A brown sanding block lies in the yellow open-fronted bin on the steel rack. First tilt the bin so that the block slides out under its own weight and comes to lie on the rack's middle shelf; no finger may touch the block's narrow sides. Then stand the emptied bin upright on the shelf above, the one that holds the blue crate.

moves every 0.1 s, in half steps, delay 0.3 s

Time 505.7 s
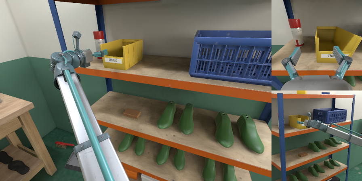C528 R449535426539500592592497461096e439544354

R495500491
hold
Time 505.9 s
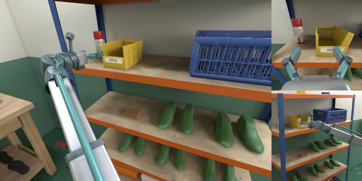C528 R445535418539500592592496461096e436545346

hold
hold
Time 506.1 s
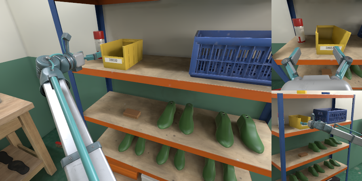C528 R445535416540500592592496460096e435545345

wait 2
R498500502
hold
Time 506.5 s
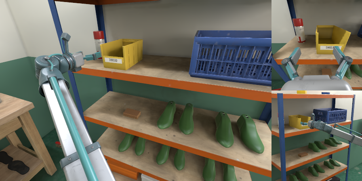C528 R444535416540500592592496460096e435545345

hold
hold
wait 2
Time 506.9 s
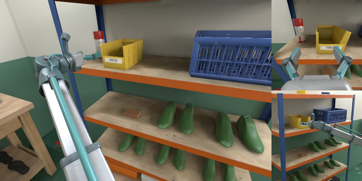C528 R444535416540500592592496460096e435545345

hold
hold
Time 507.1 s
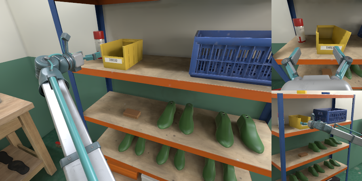C528 R444535416540500592592496460096e435545345

hold
hold
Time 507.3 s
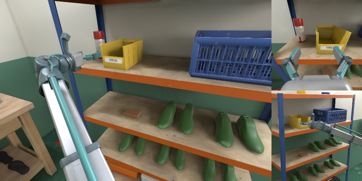C528 R444535416540500592592496460096e435545345

hold
hold
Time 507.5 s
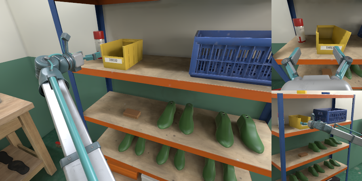C528 R444535416540500592592496460096e435545345

hold
hold
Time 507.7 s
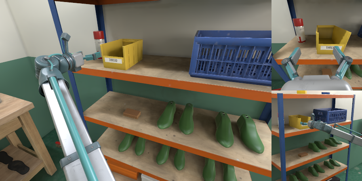C528 R444535416540500592592496460096e435545345

done
